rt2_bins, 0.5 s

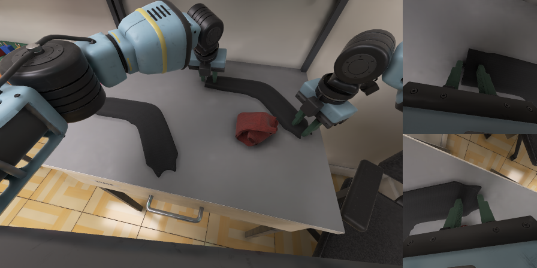R 537 -250 136, 3 1 -100, -89 -45 -4, 31. L 731 22 138, 36 -7 -93, -10 -99 3, 30. Base. Head 5 55. Camera 231 6 504, 57 5 -82, 8 -100 0

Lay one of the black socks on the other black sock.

0 128 128 124 128 128 128 184 129 128 124 128 128 128 184 128 128 128 128 128
